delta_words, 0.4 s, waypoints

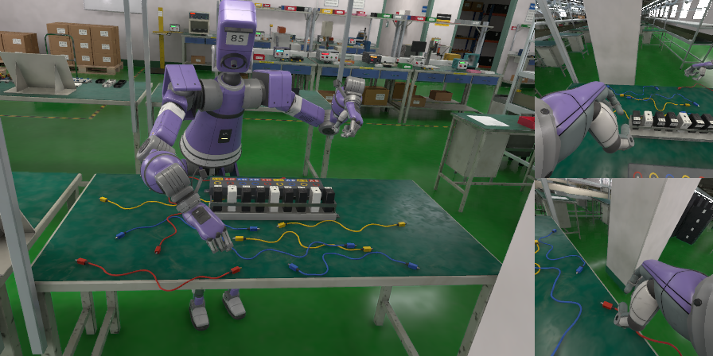R -78 604 892, 29 93 24, 64 0 -77, 11, tips 17 29 107, 18 65 108, 6 43 74, -10 40 66. L 293 426 1385, -49 85 -21, -44 -3 90, 11, tips 18 -28 107, 18 -66 108, 6 -43 74, -10 -40 66. Base. Camera 692, 3 40 91, 100 -7 0

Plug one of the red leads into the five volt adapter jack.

R right 21 down 61 away 1 tipaway 0 close 1t500500500i499500500m500500499r500500499 L right 0 tipaway 0 open 1t500500500i500500500m500500500r500500499 B500500500
